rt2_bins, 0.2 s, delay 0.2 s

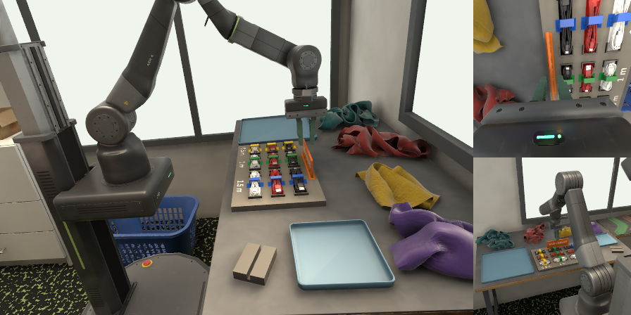R 627 -14 92, 0 -7 -100, -100 0 0, 21. Base. Camera 510 -841 433, -10 90 -41, 99 6 -11

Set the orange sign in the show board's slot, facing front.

0 114 139 160 130 129 128 111 128 128 128
